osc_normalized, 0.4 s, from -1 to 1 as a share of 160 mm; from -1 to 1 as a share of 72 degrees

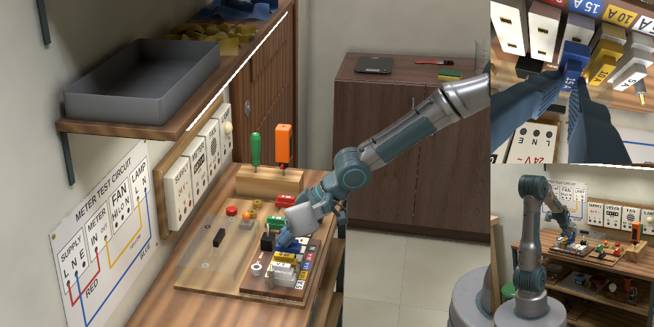R 573 -101 103, 60 -14 -79, 33 94 9, 13. Base. Camera 740 1211 984, -5 -89 -45, -100 8 -4

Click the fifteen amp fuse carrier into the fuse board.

[0.005, 0.000, -0.022, 0.019, -0.007, 0.004, 0.99, 0.000, 0.000, 0.000]
